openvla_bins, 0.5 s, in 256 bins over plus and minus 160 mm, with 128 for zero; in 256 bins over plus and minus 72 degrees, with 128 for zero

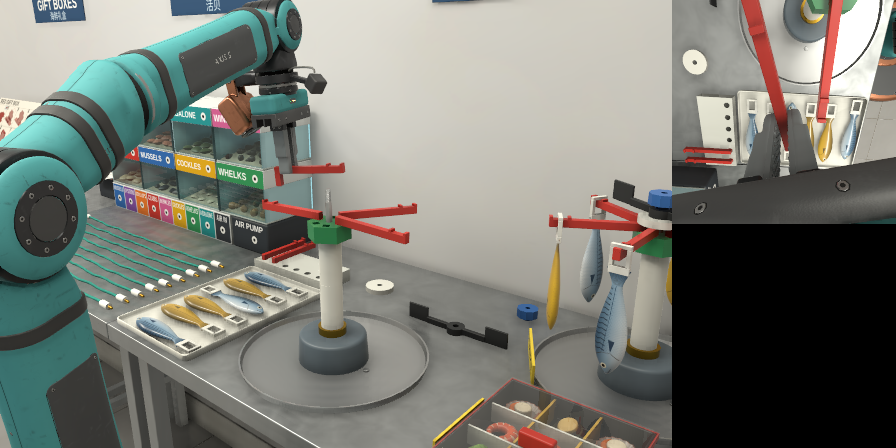R -80 -99 1045, 11 96 27, -44 29 -85, 9. Base. Camera 528, -3 -95 -31

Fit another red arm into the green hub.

149 150 48 135 204 155 0 128 128 128
